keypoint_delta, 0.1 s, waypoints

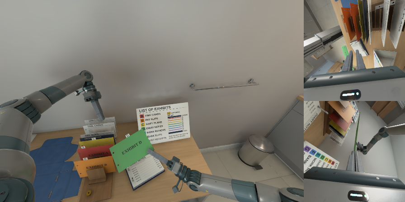R -12 612 370, -86 -17 49, -8 -89 -45, 1. L -303 517 529, 36 80 -49, -6 54 84, 13. Base. Camera 852, 0 59 81, 100 0 0

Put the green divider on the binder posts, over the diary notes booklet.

R532526495501525505501530515 L477506542462521533466531528 B499500500
